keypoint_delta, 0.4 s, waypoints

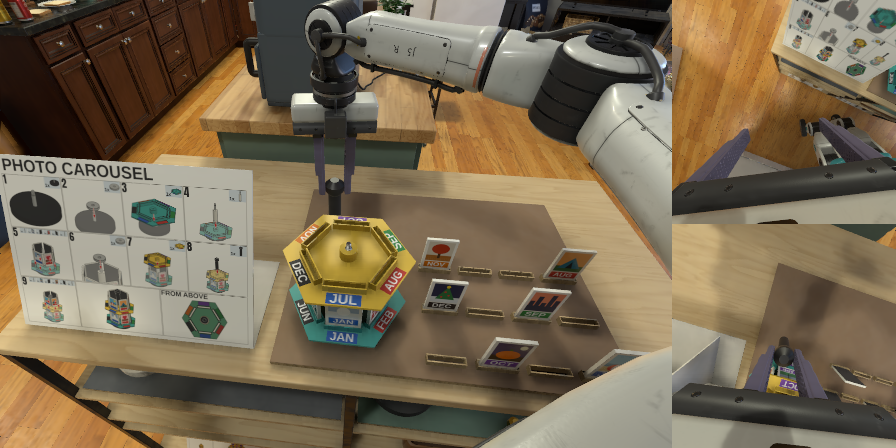R -2 375 491, 0 100 1, 100 0 5, 35. L -472 173 58, 0 100 0, 90 0 44, 128. Base. Head -26 44. Camera 1348, 0 69 72, 100 0 0

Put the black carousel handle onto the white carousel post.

R505404464538500492463500507 L500500500 B499500500
